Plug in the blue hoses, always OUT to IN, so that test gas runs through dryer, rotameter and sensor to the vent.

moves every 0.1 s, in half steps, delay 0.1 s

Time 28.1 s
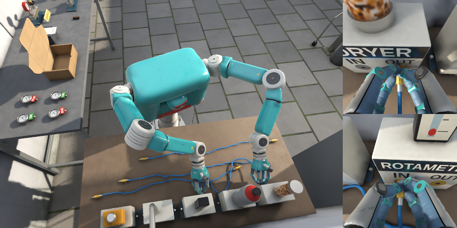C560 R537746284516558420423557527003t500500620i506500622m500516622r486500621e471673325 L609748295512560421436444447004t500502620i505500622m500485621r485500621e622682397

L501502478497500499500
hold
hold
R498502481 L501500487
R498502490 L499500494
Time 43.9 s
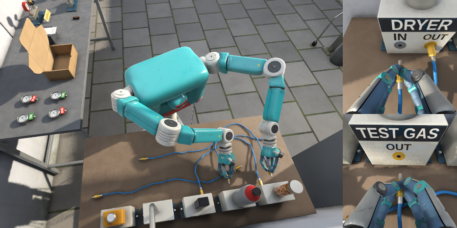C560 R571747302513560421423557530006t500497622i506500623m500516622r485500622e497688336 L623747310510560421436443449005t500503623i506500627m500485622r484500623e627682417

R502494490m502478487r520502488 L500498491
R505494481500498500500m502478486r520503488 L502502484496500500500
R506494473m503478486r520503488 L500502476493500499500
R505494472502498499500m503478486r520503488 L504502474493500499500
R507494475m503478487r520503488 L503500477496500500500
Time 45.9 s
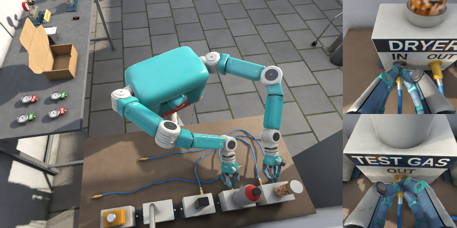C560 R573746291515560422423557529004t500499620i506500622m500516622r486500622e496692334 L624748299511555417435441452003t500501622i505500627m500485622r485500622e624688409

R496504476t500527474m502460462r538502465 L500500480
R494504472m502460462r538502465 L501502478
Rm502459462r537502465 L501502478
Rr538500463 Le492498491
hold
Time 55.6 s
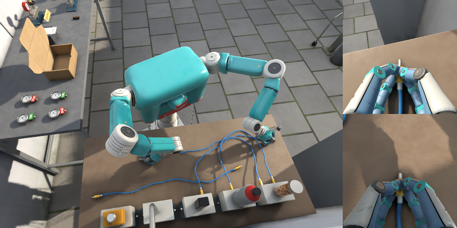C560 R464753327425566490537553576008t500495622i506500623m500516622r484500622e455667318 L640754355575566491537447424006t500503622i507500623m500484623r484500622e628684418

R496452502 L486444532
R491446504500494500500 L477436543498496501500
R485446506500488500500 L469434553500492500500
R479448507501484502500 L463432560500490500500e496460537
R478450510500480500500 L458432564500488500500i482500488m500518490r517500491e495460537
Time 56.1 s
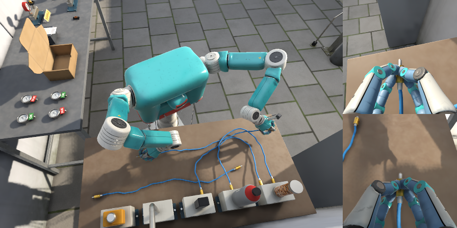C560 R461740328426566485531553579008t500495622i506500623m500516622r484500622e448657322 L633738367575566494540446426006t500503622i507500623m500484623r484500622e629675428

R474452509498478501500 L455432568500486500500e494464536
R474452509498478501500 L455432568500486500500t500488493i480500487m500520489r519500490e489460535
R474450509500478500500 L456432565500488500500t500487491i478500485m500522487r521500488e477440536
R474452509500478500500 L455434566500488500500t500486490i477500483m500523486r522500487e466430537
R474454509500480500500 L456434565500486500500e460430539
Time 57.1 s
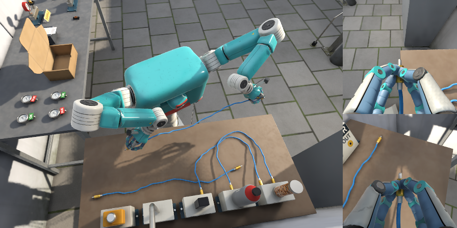C560 R451720331435566462504553585008t500495622i506500623m500516622r484500622e428646332 L615710396575566507554446435005t500502621i507500623m500484623r485500622e617651446

Li483500489
L500498500r515499492
Lm501517491r515499492
R499498503 Lm501517491r515499492
Lm501517491r515499492
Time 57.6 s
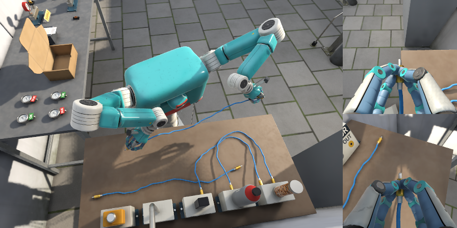C560 R451720331435565462504553585008t500495622i506500623m500516622r484500622e428646332 L615710395575566508554446435005t500503621i507500623m500484623r484500623e617651446

L499500503m501517491r515499492
Lm501517491r515499492
Lm501517491r515499492
L500496500m501517491r515499492
Lm501517491r515499492
Lm501517491r515499492 B500500497
Lm501517491r515499492 B500500489
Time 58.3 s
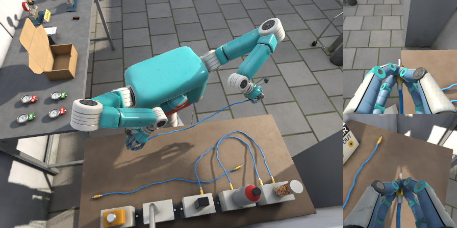C560 R451720331435565462504553585008t500495622i506500623m500516622r484500622e428646332 L615710395575566508554446435005t500503621i507500623m500484623r484500623e617651446

Lm501517491r515499492 B500500475
Rm501485492 L498498501m501517491r515499492 B500500460
R496498502m501485492r515501492 Lm501517491r515499492 B500498450
Rm501485492r515501492 Lm501517491r515499492 B500497441
Rm501485492r515501492 L499498498m501517491r515499492 B500496433
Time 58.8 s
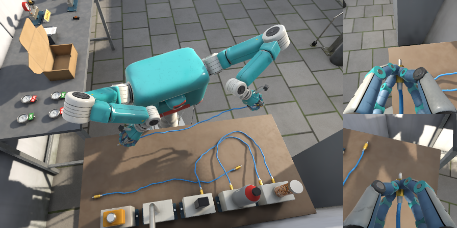C560 R438720339430565472516553583008t500495622i506500623m500516622r484500622e416646343 L611710378575566497544446428005t500503621i507500623m500484623r484500623e620651428

Rm501485492r515501492 L497498499500502500500m501517491r515499492 B501495427
R498498501m501485492r515501492 Lm501517491r515499492 B501492424
Rm501485492r515501492 L499498498m501517491r515499492 B500491424
Rm501485492r515501492 Lm501517491r515499492 B500489427
Rm501485492r515501492 Lm501517491r515499492 B500486431
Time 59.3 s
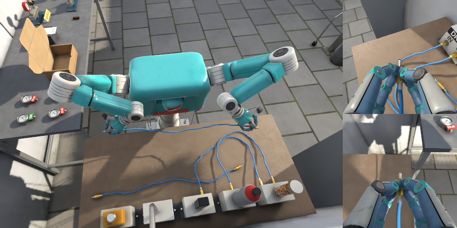C560 R418720357425565492539553575008t500495622i506500623m500516622r484500622e398646367 L595710348571566476522446419005t500503621i507500623m500484623r484500623e617651393

Rm501485492r515501492 Lm501517491r515499492 B500484439
Rm501485492r515501492 Lm501517491r515499492 B499482446
Rm501485492r515501492 Lm501517491r515499492 B500480455
Rm501485492r515501492 Lm501517491r515499492 B500478464
Rm501485492r515501492 L500498500m501517491r515499492 B501477477
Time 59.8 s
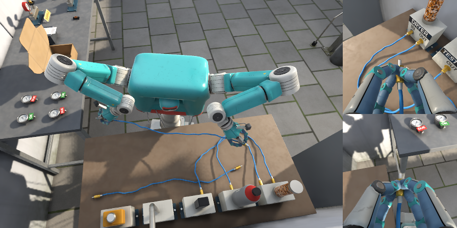C560 R408720372425566506551553567008t500495622i506500623m500516622r484500622e390646386 L580710331566566464507446416005t500503621i507500623m500484623r484500623e610651371

Rm501485492r515501492 Lm501517491r515499492 B502476486
R502496504m501485492r515501492 Lm501517491r515499492
R501496502m501485492r515501492 L500496504m501517491r515499492
Rm501485492r515501492 Lm501517491r515499492
Rm501485492r515501492 L501498502500498500500m501517491r515499492
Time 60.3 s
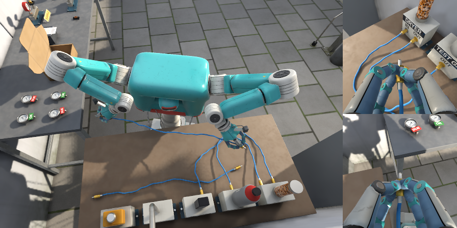C560 R407720374425566508553553566008t500495622i506500623m500516622r484500622e390646388 L578710329565566462505447416005t500503621i507500623m500484623r484500623e610651369

Rm501485492r515501492 L502496504m501517491r515499492
Rm501485492r515501492 Lm501517491r515499492
R500498500m501485492r515501492 Lm501517491r515499492
Rm501485492r515501492 Lm501517491r515499492
Rm501485492r515501492 Lm501517491r515499492
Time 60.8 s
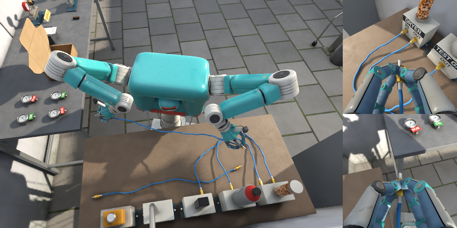C560 R407720374425566508553553566008t500495622i506500623m500516622r484500622e390646389 L578710329565566463506446416005t500503621i507500623m500484623r484500623e609651369

Rm501485492r515501492 Lm501517491r515499492 B500500500
Rm501485492r515501492 Lm501517491r515499492
Rm501485492r515501492 Lm501517491r515498492
R501498497m501485492r514501492 L503498503m501517491r515498492
R503500488500496500500m501485492r514501492 L502500499m502517491r515498492
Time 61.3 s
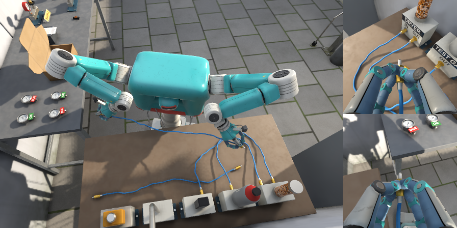C560 R407720375425566508554553566008t500495622i506500623m500516622r484500622e390646390 L578710329565566462505447416005t500503621i507500623m500484623r484500623e610651369

R507500486500488500500m501485492r514501493 L485500500500504500500m502517491r515498492
R510502474498480501500m501485492r514501493 L461504491497510499500m502517491r515498492
R514508443498464501500m501485492r514501493 L429514472497520499500m502517491r515498492
R518512418498450501500m501485492r514501493 L406522460499526498500m502517491r515498492
R523514407498442501500m501485492r514501493e511512475 L392524458499530498500m502517491r515498492e405488448
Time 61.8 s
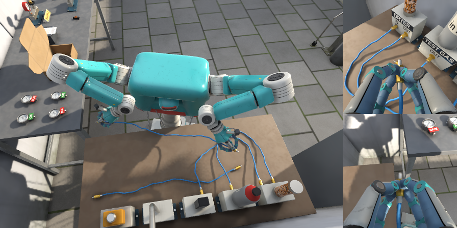C560 R410722361425565487534554577008t500495622i506500623m500516622r484500622e392648383 L565714324561565454494446416005t500503621i507500623m500484623r484500623e597648361

R524514406496438502500i483500488m501484491r516501492 L386524460497532499500m502517491r515498492e402494451
R524514404496438502500t500512492i481500486m501481489r518501490 L386524460497532499500t500490493i481500487m502519489r518498490e406504456
R524514400496438502500t500513491i479500485m501479488r520501489 L387526458497532499500t500488492i478500485m502521487r520498488e412512460
R523514398496436502500t500514490i478500484m501478487r521501488 L389526457497532499500t500487491i477500483m502523486r522498487e417518464
R524514400496436502500t500514491m501479487r521501488 L390524459496532500500t500488492i479500485m502521488r520498489e421522469
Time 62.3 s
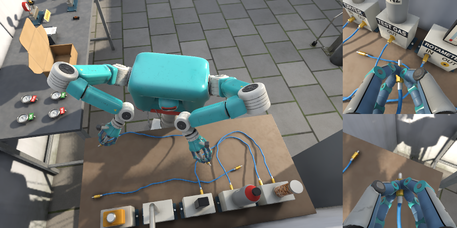C560 R417727333443563447486556582007t500496621i506500622m500516622r485500622e390653379 L534721312546563437470445422004t500502621i507500623m500484622r485500622e572650350

R524514400496438502500m501479487r521501488 L390524459497532499500t500487491i477500483m502523486r521498487e423526475
R522514401498438501500m501479487r521501488 L390526459497532499500m502523486r521498487
R521514399498436501500m501479487r521501488 L389524457497532499500m502523486r521498487
R521514399496436500500m501479487r520501488 L390524459497532499500m502523486r521498487
R521514399496436500500m501479487r520501488 L390524459497532499500m502523486r521498487
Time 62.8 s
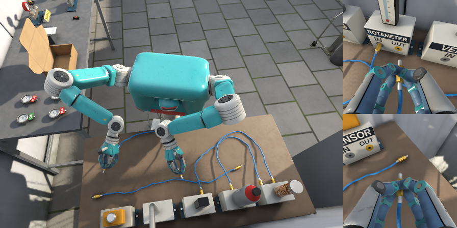C560 R424731304481561423443557559007t500496621i506500622m500516622r485500622e382662378 L504729301526561425448444436004t500502621i507500623m500484623r485500622e552659344

R520518402498438501500m501479487r520501488 L395526459497530499500m502523486r521498487
R517526414498448501500m501479487r520501488 L411534462497526499500m502523486r521498487e446540491
R513534431497460499500m501479487r520501488 L436542469498522501500m502523486r521498487e459538492
R510546454497478499500m501479487r520501488 L465550476m502523486r521498487
R506552473500492500500m501479487r520501488 L487554481t500489493i480500486m502520488r518498490
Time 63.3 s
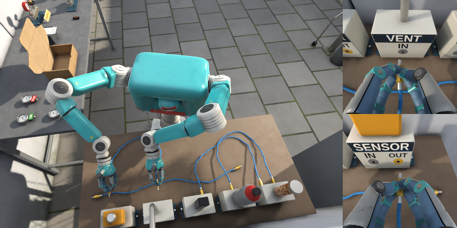C560 R429740283513559421424557530007t500496621i506500622m500516622r485500622e381672372 L482740291510560420435443449004t500502621i507500623m500484623r485500622e539670341

R503542488t500511493i481500487m501482490r517501491 L499540487t500492495i483500489m502517491r514498493
R502524495t500509495i484500490m502485493r514502493 L502524495m502517491r514498493
R502508499m502485493r514502493 L503510501m502517491r515498492
Rm502485492r514502493 Lm502517491r515498492
Rt500509494m502484492r514502493 Lm502517491r515498492
